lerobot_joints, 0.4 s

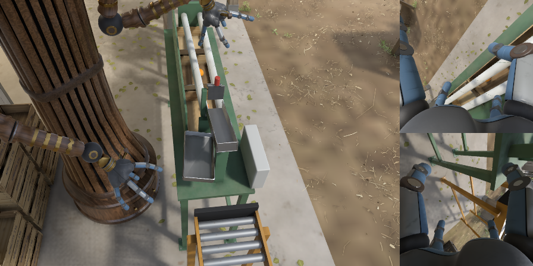R joints 92 28 -145 77 -22 -20 95, 497 -131 13, 59 28 -75, 80 -34 50, 195, tips 0 -110 179, 110 0 179, 0 109 179, -109 0 179. L joints 28 -13 23 126 3 -84 82, 368 635 354, 31 40 -86, 66 -74 -11, 135, tips 0 78 179, 146 0 158, 0 -77 179, -138 0 164. Torso joints 651. Camera 1063 -503 1221, -36 50 -78, 79 62 3
{"right_j1.pos": 92.0, "right_j2.pos": 28.3, "right_j3.pos": -145.4, "right_j4.pos": 76.8, "right_j5.pos": -22.3, "right_j6.pos": -19.8, "right_j7.pos": 95.2, "right_grip.pos": 100, "right_thumb_x.pos": 0.0, "right_thumb_y.pos": -109.7, "right_thumb_z.pos": 178.9, "right_index_x.pos": 110.1, "right_index_y.pos": -0.1, "right_index_z.pos": 179.0, "right_middle_x.pos": 0.0, "right_middle_y.pos": 109.5, "right_middle_z.pos": 179.0, "right_ring_x.pos": -109.4, "right_ring_y.pos": 0.0, "right_ring_z.pos": 179.0, "left_j1.pos": 28.1, "left_j2.pos": -12.8, "left_j3.pos": 22.7, "left_j4.pos": 126.5, "left_j5.pos": 3.3, "left_j6.pos": -83.8, "left_j7.pos": 81.6, "left_grip.pos": 69, "left_thumb_x.pos": 0.0, "left_thumb_y.pos": 78.1, "left_thumb_z.pos": 178.6, "left_index_x.pos": 145.9, "left_index_y.pos": 0.0, "left_index_z.pos": 157.6, "left_middle_x.pos": -0.1, "left_middle_y.pos": -76.8, "left_middle_z.pos": 179.0, "left_ring_x.pos": -138.3, "left_ring_y.pos": -0.1, "left_ring_z.pos": 164.1, "t1.pos": 650.6}

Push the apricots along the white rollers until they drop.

{"right_j1.pos": 91.8, "right_j2.pos": 28.3, "right_j3.pos": -145.3, "right_j4.pos": 76.8, "right_j5.pos": -22.2, "right_j6.pos": -19.8, "right_j7.pos": 95.2, "right_grip.pos": 100, "right_thumb_x.pos": 0.0, "right_thumb_y.pos": -109.6, "right_thumb_z.pos": 178.9, "right_index_x.pos": 110.1, "right_index_y.pos": -0.2, "right_index_z.pos": 179.0, "right_middle_x.pos": 0.0, "right_middle_y.pos": 109.4, "right_middle_z.pos": 179.0, "right_ring_x.pos": -109.4, "right_ring_y.pos": 0.0, "right_ring_z.pos": 179.0, "left_j1.pos": 27.9, "left_j2.pos": -15.1, "left_j3.pos": 21.5, "left_j4.pos": 132.1, "left_j5.pos": 3.0, "left_j6.pos": -87.4, "left_j7.pos": 83.4, "left_grip.pos": 96, "left_thumb_x.pos": 0.0, "left_thumb_y.pos": 106.6, "left_thumb_z.pos": 179.3, "left_index_x.pos": 146.1, "left_index_y.pos": 0.0, "left_index_z.pos": 157.4, "left_middle_x.pos": -0.1, "left_middle_y.pos": -106.6, "left_middle_z.pos": 179.2, "left_ring_x.pos": -142.1, "left_ring_y.pos": -0.1, "left_ring_z.pos": 160.6, "t1.pos": 650.6}
